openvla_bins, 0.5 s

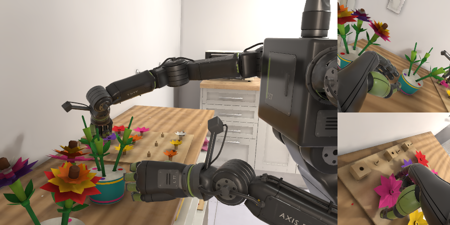R -256 122 1141, -1 97 24, -20 -23 95, 55, tips 15 -1 125, 15 94 125, 6 44 74, -10 40 66, -22 39 60. L -56 130 692, -36 19 91, 93 10 35, 11, tips 15 -34 124, 21 -60 125, 4 -60 125, -12 -60 122, -28 -62 109. Base. Camera 419, 1 -97 -23

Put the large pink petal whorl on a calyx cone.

128 133 129 128 128 128 117 128 137 128 128 118 128 128 128 128 128 128 128 128 128 128 128 128 128 128 128 128 29 128 128 128 128 128 128 128 128 128 128 128 128 128 128 128 128 128 128
